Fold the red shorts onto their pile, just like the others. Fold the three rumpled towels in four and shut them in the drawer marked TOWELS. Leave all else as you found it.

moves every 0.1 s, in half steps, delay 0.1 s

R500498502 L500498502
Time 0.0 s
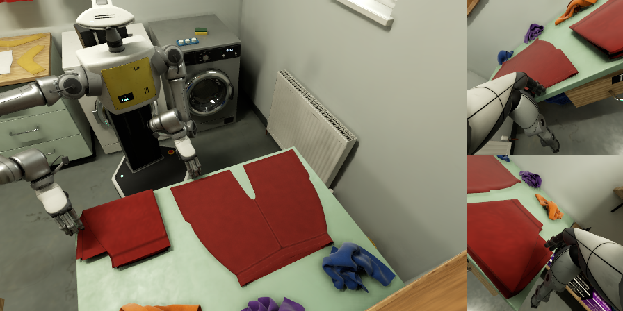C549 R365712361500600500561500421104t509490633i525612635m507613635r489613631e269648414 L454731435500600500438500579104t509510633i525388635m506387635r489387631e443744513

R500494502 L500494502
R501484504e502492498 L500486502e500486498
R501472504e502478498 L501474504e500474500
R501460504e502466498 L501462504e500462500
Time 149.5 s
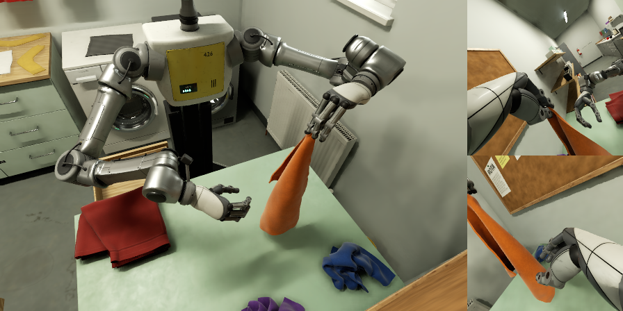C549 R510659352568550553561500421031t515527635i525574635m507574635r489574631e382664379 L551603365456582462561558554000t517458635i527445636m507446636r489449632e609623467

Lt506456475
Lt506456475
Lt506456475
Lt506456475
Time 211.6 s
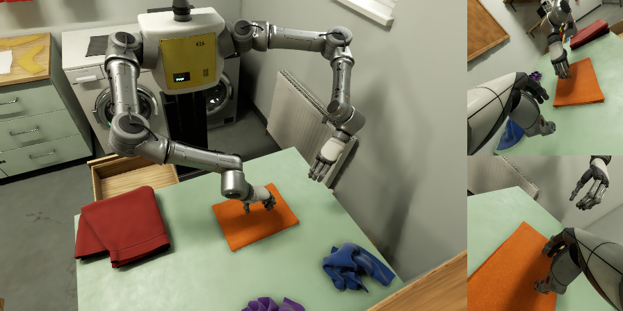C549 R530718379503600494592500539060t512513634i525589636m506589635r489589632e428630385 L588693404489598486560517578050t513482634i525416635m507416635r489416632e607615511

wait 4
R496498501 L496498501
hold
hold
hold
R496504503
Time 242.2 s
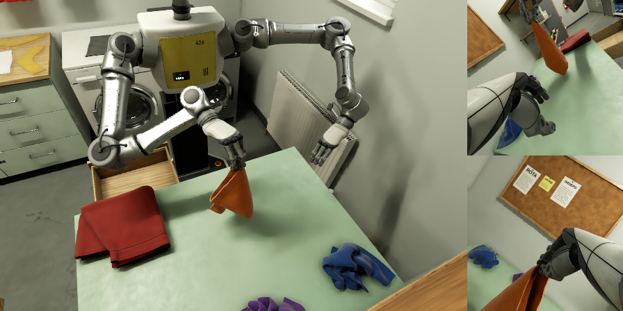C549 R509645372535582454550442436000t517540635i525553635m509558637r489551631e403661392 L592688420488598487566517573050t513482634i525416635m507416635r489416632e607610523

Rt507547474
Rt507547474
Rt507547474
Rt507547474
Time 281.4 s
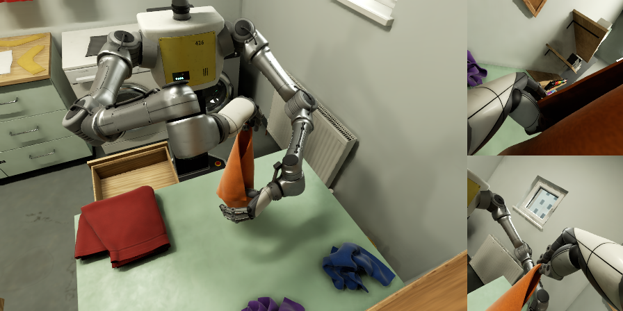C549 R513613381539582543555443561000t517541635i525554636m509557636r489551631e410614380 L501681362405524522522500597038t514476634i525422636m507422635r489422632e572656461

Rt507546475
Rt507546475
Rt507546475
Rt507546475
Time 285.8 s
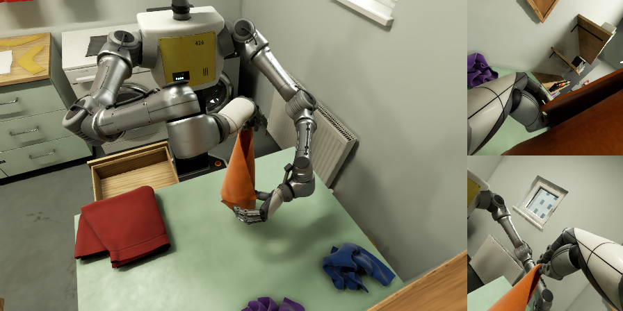C549 R513613381539582543555443561000t517541635i525553636m509557636r489551631e410614380 L510683360405525519519500598022t515468634i525431635m507430635r489430632e573657462

Rt507546475
Rt507546475
Rt507546475
Rt507546475
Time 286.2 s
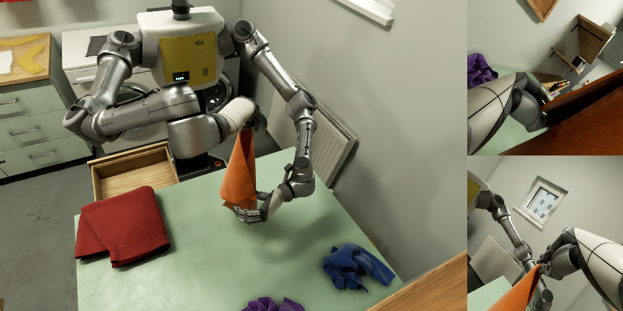C549 R513613381539582543555443561000t517541635i525553636m509557636r489551631e410614380 L510683360405525519519500598022t515468634i525431635m507430635r489430632e573657462

Rt507546475
Rt507546475
Rt507546475 Lt500497500i500502500m500503500r500505500
Rt507546475 Lt501496500i500504500m500505500r500506500
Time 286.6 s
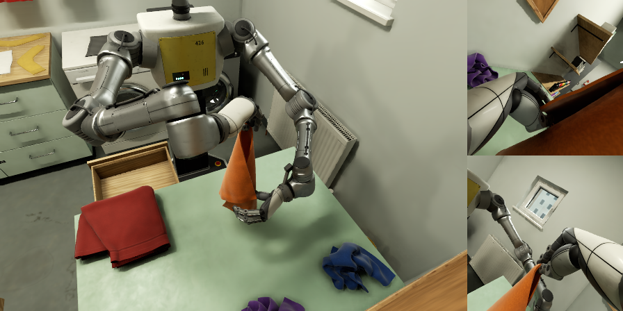C549 R513613381539582543555443561000t517541635i525553636m509557636r489551631e410614380 L510683360405525519519500598022t515468634i525431635m507430635r489430632e573657462

Rt507546475 Lm500505500r500506500
Rt507546475 Lt501496500i500504500m500505500r500506499
Rt507546475 Li500504500m500505500r500506500
Rt507546475 Lt500497500i500504500m500505500r500506500
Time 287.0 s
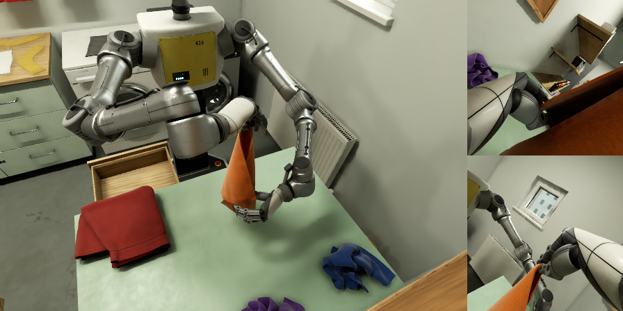C549 R513613381539582543555443561000t517541635i525553636m509557636r489551631e410614380 L510683360405525519519500598013t516464634i525435635m507435635r489437632e573657462

Rt507546475 Lt500497500i500504500m500505500r500505500
Rt507546475 Lt500497500i500504500m500505500r500506500
Rt507546475 Lt500497500i500504500m500505500r500506500
Rt507546475 Lt501497500i500505500m500505500r500505500
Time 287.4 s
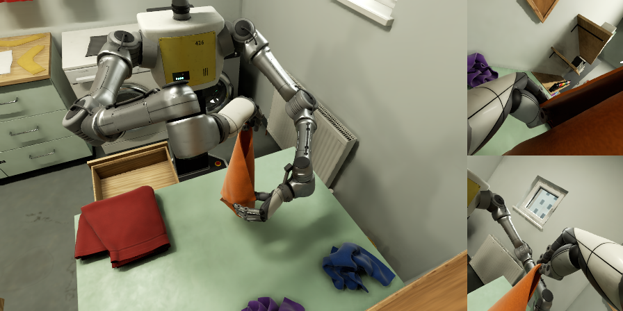C549 R513613381539582543555443561000t517541635i525553636m509557636r489551631e410614380 L510683360405525519519500598003t517460634i525440635m507442636r489445632e573657462

Rt507546475 Lt501496501i500505500m500506500
Rt507546475 Li500505500
Rt507546475 Lt501494500i500506499
Rt507546475 Lt501492499
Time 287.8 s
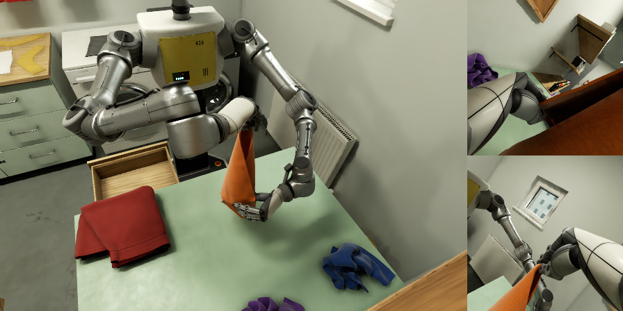C549 R513613381539582543555443561000t517541635i525553636m509557636r489551631e410614380 L510683360405525519519500598000t517459636i525443637m507448636r489449632e573657462

Rt507546475 Lt502488496i498507497m500503498
Rt507546475 Lt503472488i495516493m499508495
Rt507546475 Lt506458478i493524488m499512493
Rt507546475 Lt506455474i493527486m498513492
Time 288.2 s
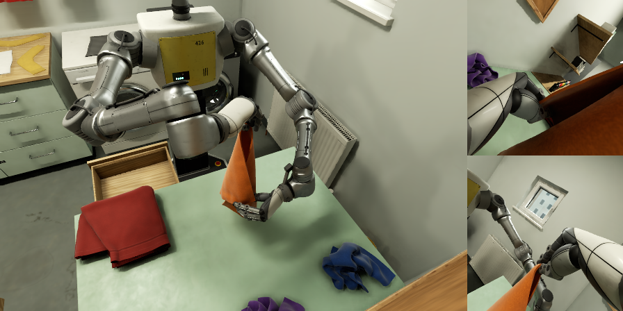C549 R513613381539582543555443561000t517541635i525553636m509557636r489551631e410614380 L510683360405525519519500598000t517457635i525444636m507449635r489449632e573657462

Rt507546475 Lt506456475
Rt507546475 Lt506459476m500507496
Rt507546475 Lt505461476i492528486
Rt507546475 Lt505461476m499504497
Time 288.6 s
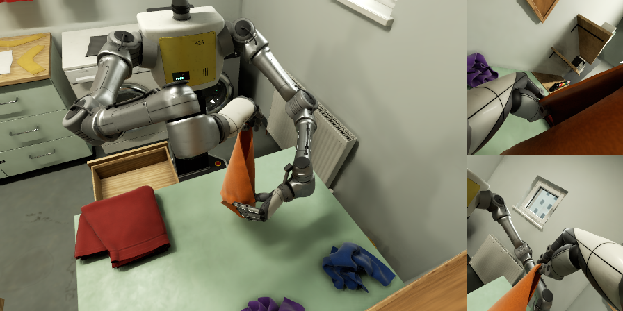C549 R513613381539582543555443561000t517541635i525553636m509557636r489551631e410614380 L510683360405525519519500598000t518451634i527443637m506457631r489449632e573657462

Rt507546475 Lt505461476
Rt507546475 Lt505462477
Rt507546475 Lt505462477
Rt507546475 L498498502500500500500t505463477m500502499
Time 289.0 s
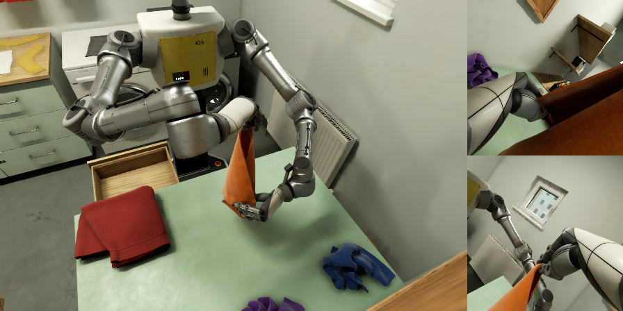C549 R513613381539582543555443561000t517541635i525553636m509557636r489551631e410614380 L510683360405524519519500598000t519450633i527441637m506458630r489449632e573657462

Rt507546475 Lt505463477
Rt507546475 Lt505463477
Rt507546475 Lt505463477m500502499
Rt507546475 Lt505463477
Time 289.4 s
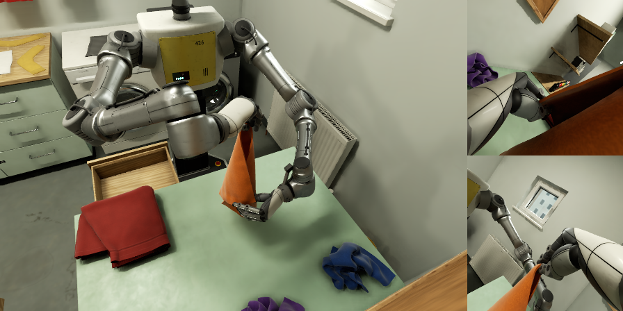C549 R513613381539582543555443561000t517541635i525553636m509557636r489551631e410614380 L510683360405524519519500598000t519450633i527441637m505459630r489449632e573657462

Rt507546475 Lt505463477
Rt507546475 Lt505463477
Rt507546475 Lt505463477
Rt507546475 Lt505463477
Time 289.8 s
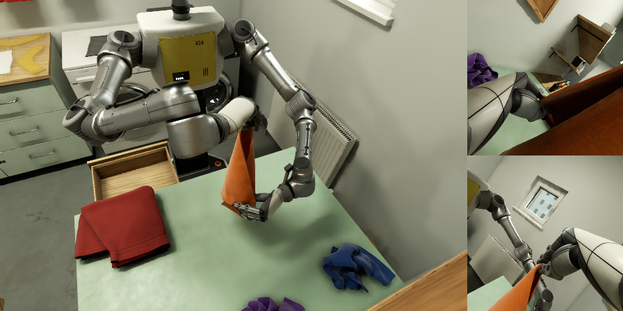C549 R513613381539582543555443561000t517541635i525553636m509557636r489551631e410614380 L510683360405524519519500598000t519450633i527441637m505459630r489449632e573657462

Rt507546475 Lt505463477
Rt507546475 Lt505463477
Rt507546475 Lt505463477
Rt507546475 Lt505463477
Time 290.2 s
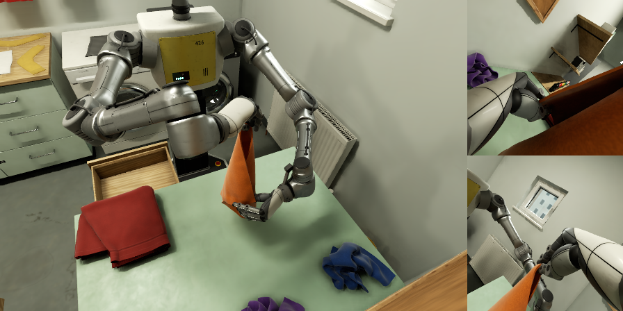C549 R513613381539582543555443561000t517541635i525553636m509557636r489551631e410614380 L510683360405524519519500598000t519450633i527441637m505459630r489449632e573657462

Rt507546475 Lt505463477
Rt507546475 Lt505463477
Rt507546475 Lt505463477
Rt507546475 Lt505463477
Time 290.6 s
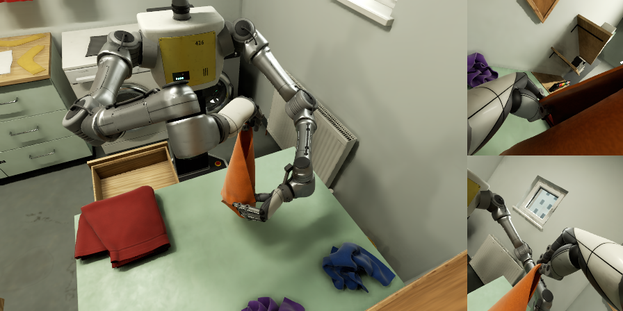C549 R513613381539582543555443561000t517541635i525553636m509557636r489551631e410614380 L510683360405524519519500598000t519450633i527441637m505459630r489449632e573657462

Rt507546475 Lt505463477
Rt507546475 Lt505463477
Rt507546475 Lt505463477
Rt507546475 Lt505463477
R496498503500502500500t507546475 L501496504t505463477
R494498501500506500500t507546475 L507494507498498498500t505463477
R492498500500512500500t507546475 L518492509497498496500t505463477
